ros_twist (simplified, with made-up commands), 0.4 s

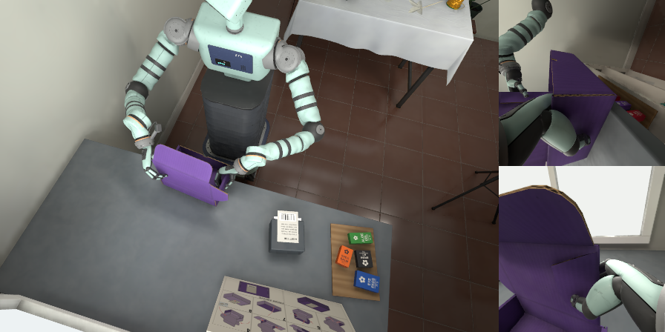R 659 -80 942, 9 76 -65, 99 -12 0, 2, tips 14 32 101, 19 46 103, 4 47 102. L 601 113 822, 57 -2 -82, 0 100 -3, 3, tips 5 -28 102, 16 -43 102, 1 -45 104. Base. Camera 991 272 1863, -44 -7 -90, -27 96 6

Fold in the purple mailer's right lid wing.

right_twist: {linear: {x: 0.006, y: -0.001, z: 0.000}, angular: {x: 0.00, y: 0.00, z: 0.00}}
right_gripper: {position: 0.000}
right_thumb: {thumb_x: -0.001, thumb_y: -0.009, thumb_z: 0.005}
right_index: {index_x: 0.002, index_y: 0.008, index_z: 0.009}
right_middle: {middle_x: -0.001, middle_y: 0.006, middle_z: 0.003}
left_twist: {linear: {x: 0.000, y: 0.000, z: 0.000}, angular: {x: 0.00, y: 0.00, z: 0.00}}
left_gripper: {position: 0.000}
left_thumb: {thumb_x: 0.000, thumb_y: 0.000, thumb_z: 0.000}
left_index: {index_x: 0.000, index_y: 0.000, index_z: 0.000}
left_middle: {middle_x: 0.000, middle_y: 0.000, middle_z: 0.000}
cmd_vel: {linear: {x: 0.000, y: 0.000}, angular: {z: 0.000}}
